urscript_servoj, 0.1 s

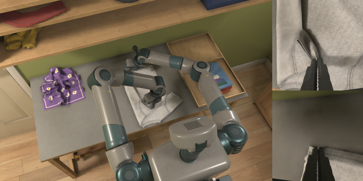R joints 78 13 -86 67 -101 57 -123, 788 49 825, 28 40 -87, 1 -91 -41, 4. L joints 106 4 -120 108 99 -62 113, 480 -28 831, -2 8 -100, 27 -96 -8, 4. Torso joints 650. Base. Camera -108 260 2191, 47 -15 -87, -31 -95 -1
servoj([1.3601, 0.2295, -1.4946, 1.1695, -1.7669, 1.0032, -2.1538]) # right
rq_move(246) # right
servoj([1.8457, 0.0701, -2.0992, 1.8916, 1.7311, -1.0894, 1.9683]) # left
rq_move(247) # left
set_torso([0.650])
set_base([0.000, 0.000, 0.0000])

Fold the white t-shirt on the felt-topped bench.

servoj([1.3603, 0.2299, -1.4936, 1.1682, -1.7648, 1.0041, -2.1562]) # right
rq_move(228) # right
servoj([1.8484, 0.0649, -2.1006, 1.8941, 1.7247, -1.0887, 1.9783]) # left
rq_move(227) # left
set_base([0.000, 0.000, 0.0001])
